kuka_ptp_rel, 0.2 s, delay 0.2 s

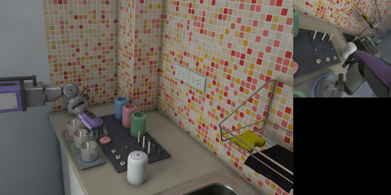R joints 24 88 46 -30 -65 57, 577 -315 115, 0 0 -100, 28 -96 0, 6, tips 18 30 104, 18 66 105, 6 36 87, -9 31 78, -18 32 70. Torso joints 656. Base. Camera -36 -1105 746, 70 59 -40, 66 -75 5

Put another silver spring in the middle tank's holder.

PTP_REL {A1 2.71, A2 0.00, A3 39.8, A4 5.62, A5 3.69, A6 -10.84}
